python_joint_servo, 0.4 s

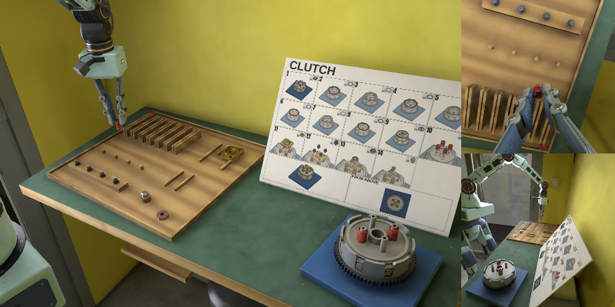R joints -44 46 -9 81 8 52 -4, 486 365 113, 1 0 -100, -61 79 0, 16. Torso joints 399. Base. Camera 8 -545 610, 59 60 -54, 69 -72 -6
arm.servo_j([-0.772, 0.811, -0.150, 1.418, 0.136, 0.914, -0.070])
arm.gripper.move(0.016)
torso.move(0.399)
base.move(0.000, 0.000, 0.000)

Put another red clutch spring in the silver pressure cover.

arm.servo_j([-0.654, 0.684, -0.192, 1.609, 0.158, 0.868, -0.072])
arm.gripper.move(0.010)
